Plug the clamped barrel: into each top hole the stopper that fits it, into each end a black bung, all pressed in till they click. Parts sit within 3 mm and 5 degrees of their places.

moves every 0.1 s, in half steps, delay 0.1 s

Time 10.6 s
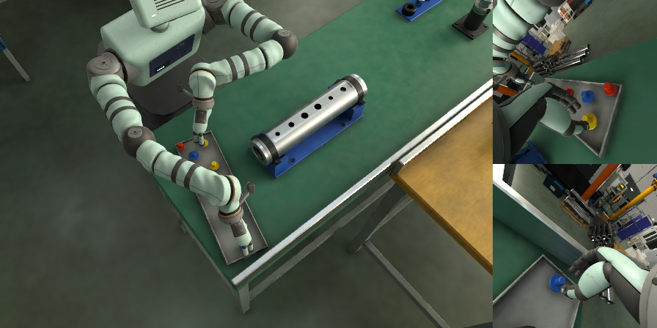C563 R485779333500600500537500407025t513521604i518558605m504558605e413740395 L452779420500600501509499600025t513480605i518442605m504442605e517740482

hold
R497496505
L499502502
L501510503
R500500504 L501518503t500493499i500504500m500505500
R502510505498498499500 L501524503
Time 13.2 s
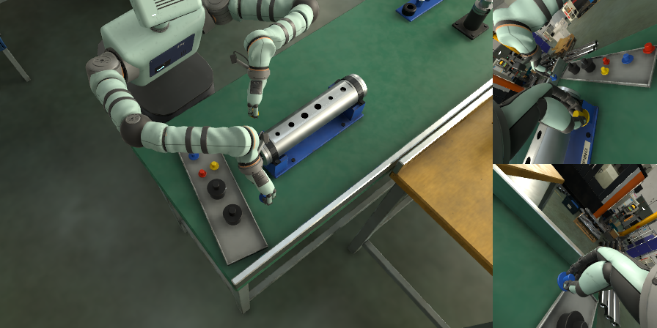C563 R503763368500600500557500418007t512529604i518549606m504547605e416728399 L499759433500600499508501600007t513471604i517451605m504450605e537736518

R539466587500486500500e536492526 L593474526
R539468587500486500500 L595476527501498498500
R542470586500484500500 L595478527
R542470586500484500500 L594480528500498500500
R541474588503486499500 L594484528
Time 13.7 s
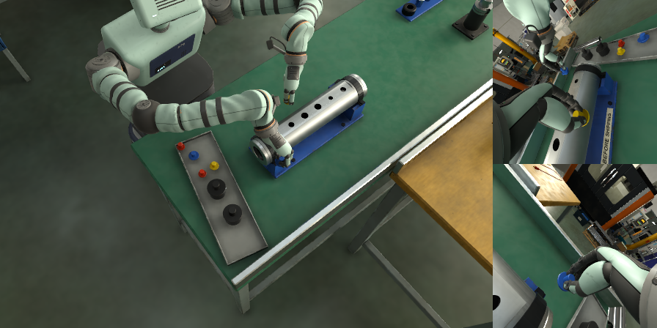C563 R515755392500600499568500427007t512528604i518549606m504547605e425724407 L526753441499600500507500600007t513471604i517451605m504450605e540737531

R540478590503486499500 L594484528
R541482588500484500500 L594488528501498498500
R540486590500484500500 L595492527
R539492587501486498500 L591498525
R537498582501486498500 L585504524
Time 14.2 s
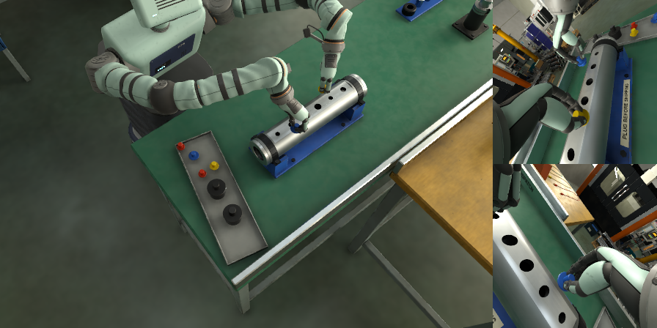C563 R528752417500600500578500437007t512528604i518549606m504547605e436721421 L553751449499600500506500600007t513471604i517451605m504450605e540739536

R530502566500488500500 L569506519
R520506547500492500500 L547506514
R510504528 L525504509
R500500512499498497500 L508500502
Lt500492498i500505498m500503499
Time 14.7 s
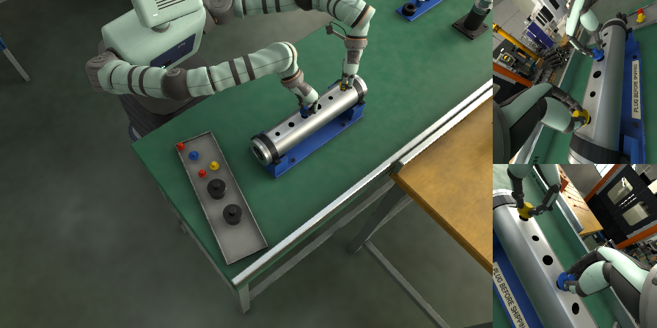C563 R534753428500600500582500443007t512528604i518549606m504547605e441722429 L565753452500600500506500600007t513471604i517451605m504450605e540740535

Lt500494498i500504498
hold
Rt503512496i499490496 Lt501493498
hold
hold
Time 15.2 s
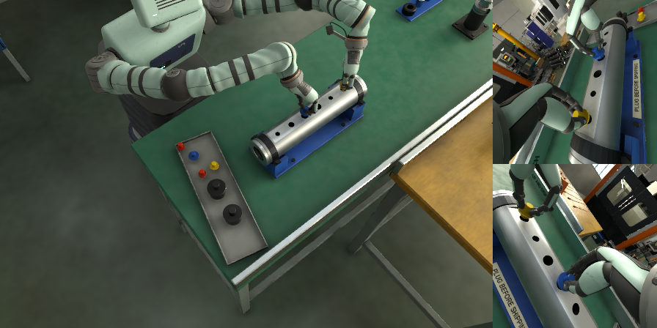C563 R533753428500600500582500443007t513528604i518549606m504547605e441722429 L565753452500600500505500600008t513471604i518451605m504450605e540740535

hold
R493498496 L494494499
hold
L494496499
hold
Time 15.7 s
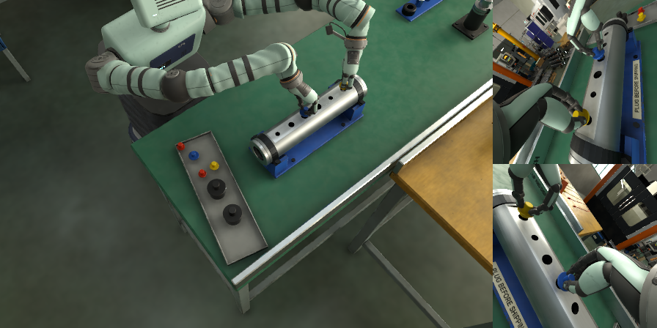C563 R533753428500600500582500443007t513528604i518549606m504547605e440722428 L565753452500600500505500600008t513471604i518451605m504450605e540740535

hold
L498500504
L500504504
L498508504
L497510501
L496514500
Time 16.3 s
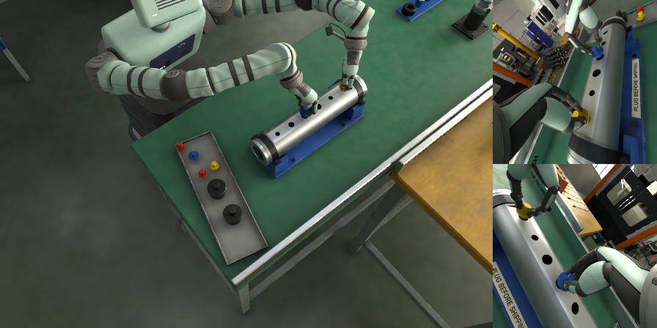C563 R533753428500600500582500443007t513528604i518549606m504547605e440722428 L565755452500600500505500600008t513471604i518451605m504450605e540741536

L496520500
L497524501t501492498
L496522503i500505499
L497524501t501490497i500506498
L497526501
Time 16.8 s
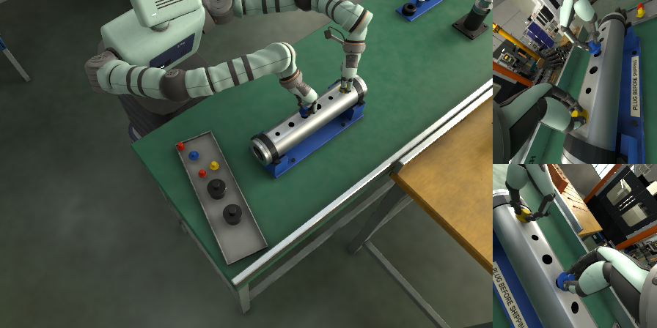C563 R533753428501600500582499443007t513528604i518549606m504547605e441722428 L565758452500600499505501600007t512470604i518450605m503449605e540742537

L497520501
Rt503513496m500497499 L498510499m500505499
L498498499
L497490501
L496488503
